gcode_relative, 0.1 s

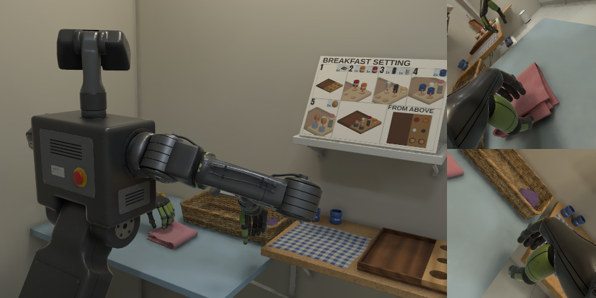R 420 -234 123, 1 1 -100, 96 28 1, 45, tips 15 16 125, 21 77 125, 4 77 125, -12 77 121, -27 79 109. L 456 174 43, -1 -23 -97, 6 97 -23, 41, tips 15 -19 124, 21 -74 125, 4 -74 125, -13 -75 122, -28 -77 109. Base. Camera -708 -872 707, 81 53 -23, 55 -83 2

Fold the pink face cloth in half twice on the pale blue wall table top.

T1 G91 G1 X0.0 Y0.0 Z0.0 A0.0 B0.0 C0.0 S45.5
T2 G91 G1 X-5.2 Y-1.3 Z-0.6 A-0.6 B0.1 C-1.6 S35.9
T2 M100 (thumb) 0.0 -2.5 0.0
T2 M100 (ring) 0.0 2.8 0.0
T2 M100 (little) 0.0 2.1 0.0
